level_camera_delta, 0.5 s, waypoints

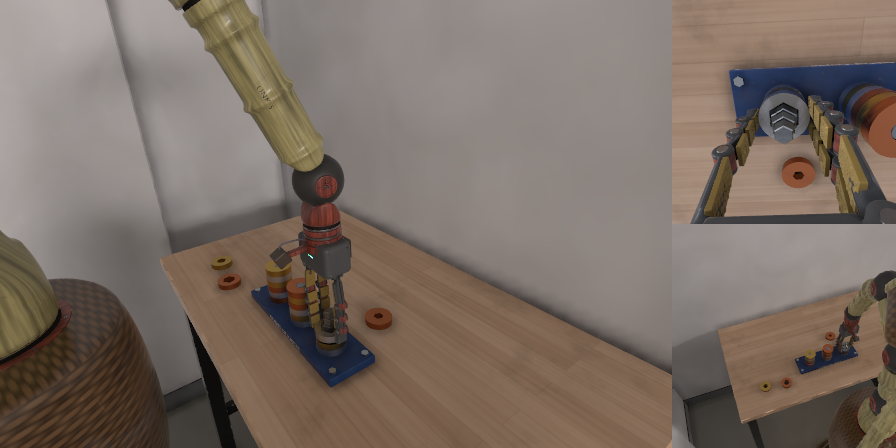R -39 460 585, 0 100 0, -56 0 83, 56. Base. Camera 533, -2 41 91, 100 6 0

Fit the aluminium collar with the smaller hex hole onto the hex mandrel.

R499504500500500500510
